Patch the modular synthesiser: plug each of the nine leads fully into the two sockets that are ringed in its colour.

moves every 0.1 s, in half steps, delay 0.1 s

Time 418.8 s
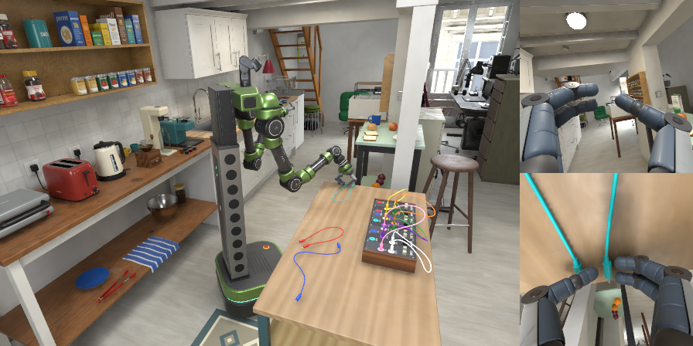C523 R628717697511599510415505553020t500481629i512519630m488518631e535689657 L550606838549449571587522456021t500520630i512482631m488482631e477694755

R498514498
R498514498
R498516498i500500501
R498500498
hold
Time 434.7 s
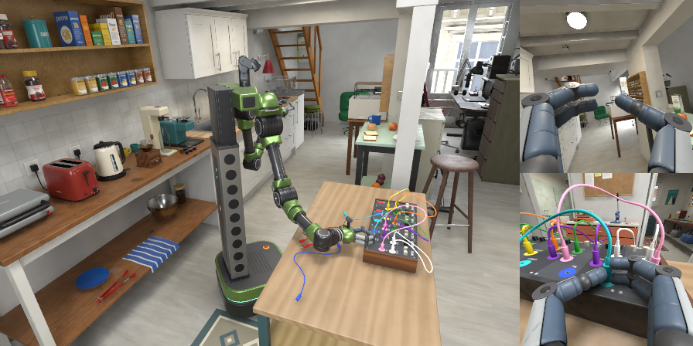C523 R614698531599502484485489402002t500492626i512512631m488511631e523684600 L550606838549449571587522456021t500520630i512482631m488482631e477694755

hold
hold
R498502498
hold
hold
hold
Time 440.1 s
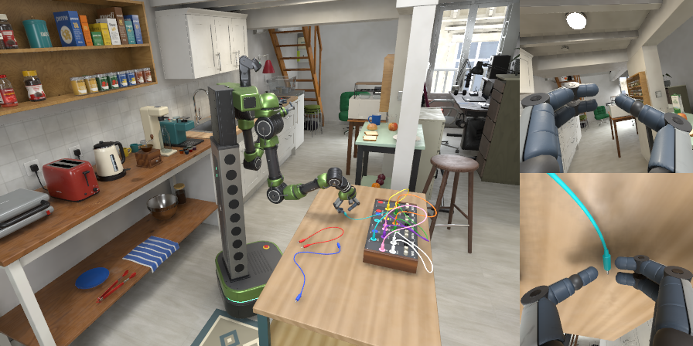C523 R604712608503599514400504492021t500481630i512519631m488519631e515694635 L550606838549449571587522456021t500520630i512482631m488482631e477694755

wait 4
R500502498
R500506496500502500500
R502512496
R500514496500504500500
R500516498
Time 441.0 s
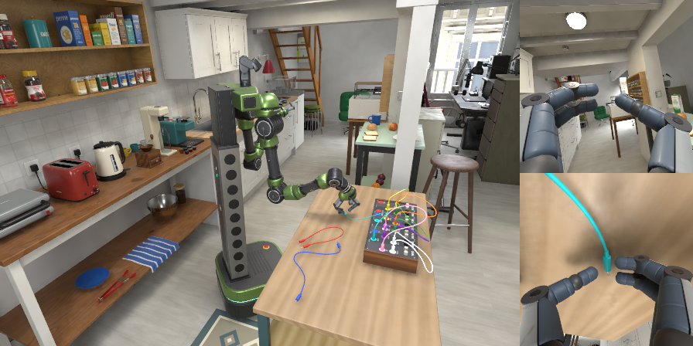C523 R604713608503599514400504493021t500481630i512519631m488519631e515694636 L550606838549449571587522456021t500520630i512482631m488482631e477694755

R498516498500504500500
R498516498
R498516498
R500516498500502500500
R500516498
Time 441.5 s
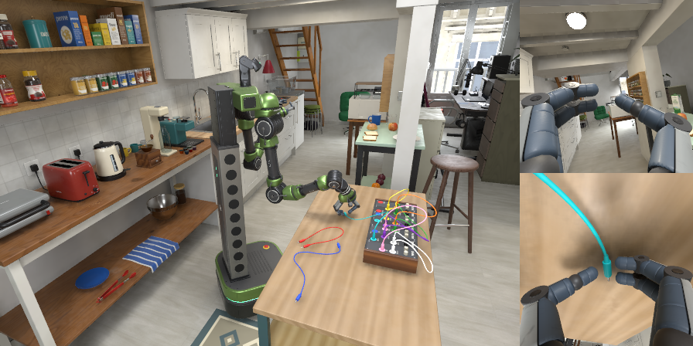C523 R604716608503599514400504495021t500481630i512519631m488519631e514695636 L550606838549449571587522456021t500520630i512482631m488482631e477694755

R500516498
R498516498
R498516498
R498502498
Ri500500501
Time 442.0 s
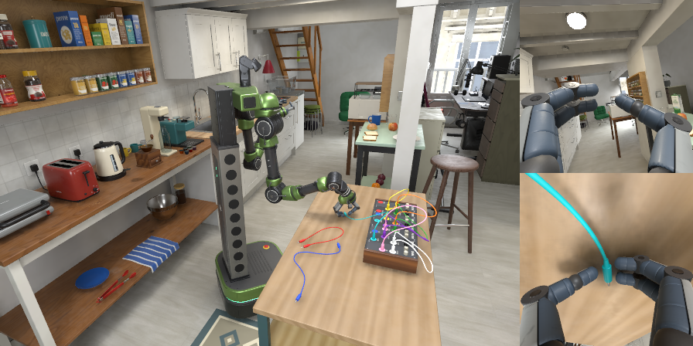C523 R604718608504599513400504496021t500481629i512518630m488519631e513695637 L550606838549449571587522456021t500520630i512482631m488482631e477694755

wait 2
Ri500500501
hold
Ri500500501
hold
R500504496
R500506496
Ri500501501
hold
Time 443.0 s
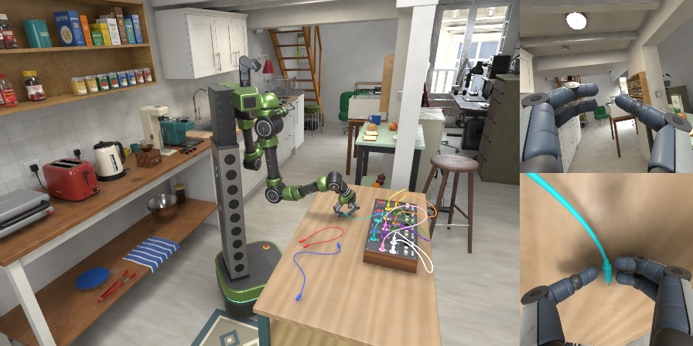C523 R604718608503599513400504496021t500481630i512518630m488519631e513695637 L550606838549449571587522456021t500520630i512482631m488482631e477694755

Ri500501502
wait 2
Rt500505500i500496501m500495500
hold
Rt500505500i500496501m500495500
Rt500505500i500496501m500495500
Rt500505500i500496501m500495500
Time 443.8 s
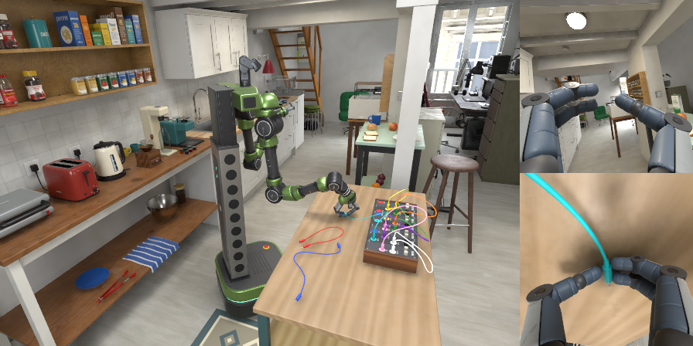C523 R604718608503599513400504496010t500487629i512514630m488513631e513695637 L550606838549449571587522456021t500520630i512482631m488482631e477694755

Rt500505500i500495500m500495500
Rt500501500i500500501m500499500
R498506498502500500500t500509493i500494496m500492495
Rt500517486i500487492m500486491
Rt500522481i500483489m500481487
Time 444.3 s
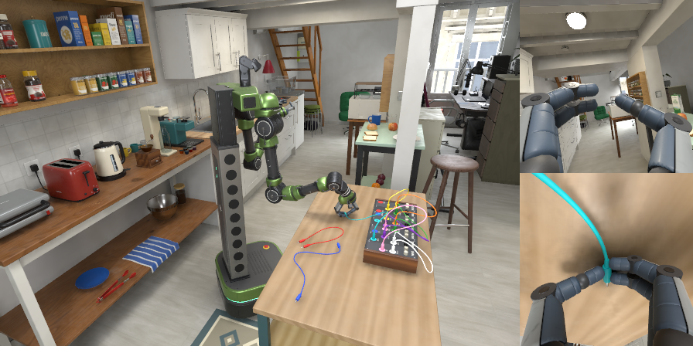C523 R604718608503599514400504496003t500491627i512511630m488511631e513695637 L550606838549449571587522456021t500520630i512482631m488482631e477694755

R498502498
R498496498t500518486i500482489
R498486498
R500476498
R500466498
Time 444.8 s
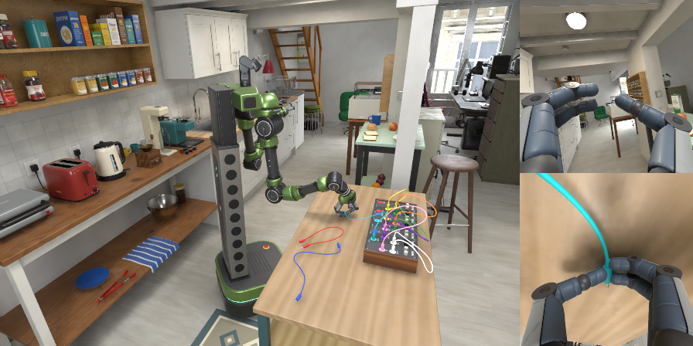C523 R604717608503599514400504496002t500492626i512511630m488511630e514695636 L550606838549449571587522456021t500520630i512482631m488482631e477694755

R500462498
R498460498
R498464498
R498470498
R498480498
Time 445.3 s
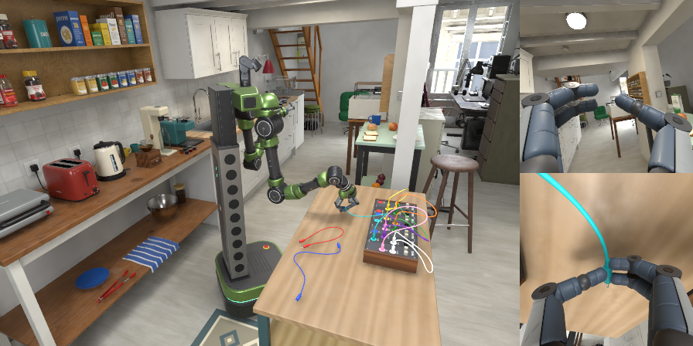C523 R604709608503599514400504496002t500492626i512511630m488511630e517694635 L550606838549449571587522456021t500520630i512482631m488482631e477694755

hold
hold
hold
hold
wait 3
R500480488496498500500
